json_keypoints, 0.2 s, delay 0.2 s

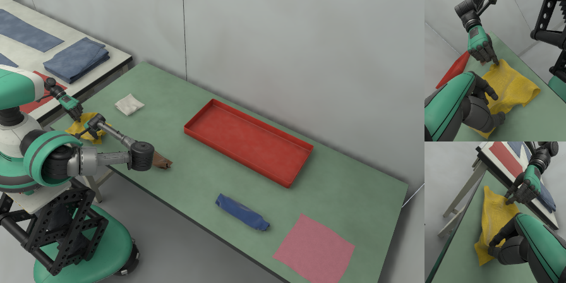R 349 65 35, 12 0 -99, 15 99 2, 0, tips 14 40 125, 17 53 126, 6 45 63, -10 43 56, -22 42 51. L 375 244 29, -1 -32 -95, -1 95 -32, 14, tips 15 -27 124, 15 -68 125, 7 -44 74, -10 -40 66, -21 -39 60. Base. Camera -218 -1026 1274, 55 36 -76, 58 -82 3
{"right": {"points": [333.8, 65.1, 154.2, 347.1, 55.3, 34.9, 350.2, 75.0, 35.3], "thumb": [14.4, 40.3, 124.7], "index": [16.8, 52.9, 126.0], "middle": [6.4, 45.1, 62.6], "ring": [-9.6, 42.6, 56.0], "little": [-21.8, 41.7, 51.0]}, "left": {"points": [375.6, 282.2, 143.2, 374.9, 260.0, 24.0, 375.1, 227.7, 35.0], "thumb": [14.8, -26.5, 124.1], "index": [15.0, -67.6, 125.1], "middle": [6.6, -43.8, 73.7], "ring": [-9.7, -40.1, 65.8], "little": [-21.1, -39.4, 59.5]}, "base": [0.0, 0.0, 0.000]}

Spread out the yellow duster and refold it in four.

{"right": {"points": [333.8, 65.1, 154.1, 347.1, 55.3, 34.8, 350.2, 75.0, 35.2], "thumb": [20.4, 80.2, 101.9], "index": [24.6, 13.9, 101.0], "middle": [6.4, 45.2, 62.5], "ring": [-10.1, 42.2, 56.3], "little": [-21.5, 41.7, 51.0]}, "left": {"points": [373.8, 281.9, 170.8, 376.1, 267.0, 50.5, 377.0, 234.1, 59.4], "thumb": [15.0, -26.3, 124.5], "index": [15.4, -67.9, 125.6], "middle": [6.5, -43.8, 73.8], "ring": [-9.8, -40.0, 65.8], "little": [-20.8, -39.5, 59.6]}}
